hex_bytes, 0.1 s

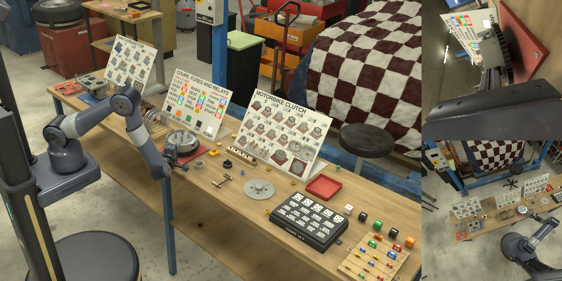R -154 1027 1528, 24 7 97, -2 100 -7, 2. Base. Camera 1099, 0 55 84, 100 0 0

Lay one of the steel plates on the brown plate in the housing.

800819801800800800FFF800800800
